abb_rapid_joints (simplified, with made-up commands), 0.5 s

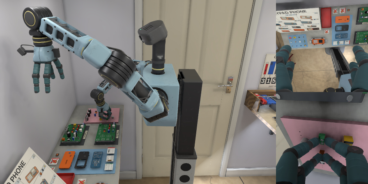R joints 85 56 -115 104 73 -85 47, 397 -336 25, -16 -36 -92, 98 7 -20, 7, tips 19 -11 131, 19 12 131, -19 8 131, -19 -6 131. L joints 153 34 -130 63 -47 115 -70, 454 296 534, 0 0 -100, 0 -100 0, 112, tips 19 66 131, 19 -66 131, -19 -66 131, -19 66 131. Torso joints 775. Base. Camera 103 998 813, 4 -91 -41, -100 -5 0
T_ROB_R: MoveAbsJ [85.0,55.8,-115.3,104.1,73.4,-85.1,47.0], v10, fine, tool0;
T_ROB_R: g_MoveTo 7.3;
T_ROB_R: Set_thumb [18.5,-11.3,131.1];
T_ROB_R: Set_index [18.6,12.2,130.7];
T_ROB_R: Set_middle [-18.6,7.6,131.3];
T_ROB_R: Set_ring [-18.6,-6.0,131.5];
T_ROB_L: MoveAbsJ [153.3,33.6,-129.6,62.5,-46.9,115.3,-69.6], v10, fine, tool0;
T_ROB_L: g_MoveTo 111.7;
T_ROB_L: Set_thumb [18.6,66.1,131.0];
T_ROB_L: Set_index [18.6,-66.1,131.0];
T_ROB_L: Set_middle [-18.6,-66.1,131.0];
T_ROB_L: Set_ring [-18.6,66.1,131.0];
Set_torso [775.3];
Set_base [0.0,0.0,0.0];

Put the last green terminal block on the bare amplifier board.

T_ROB_R: MoveAbsJ [89.3,58.2,-113.9,110.3,72.7,-89.3,41.0], v60, fine, tool0;
T_ROB_R: g_MoveTo 0.0;
T_ROB_R: Set_thumb [18.5,-2.7,127.6];
T_ROB_R: Set_index [18.6,0.1,126.2];
T_ROB_R: Set_middle [-18.6,-3.5,125.5];
T_ROB_R: Set_ring [-18.6,6.1,124.9];
Set_base [-0.1,0.1,0.0];
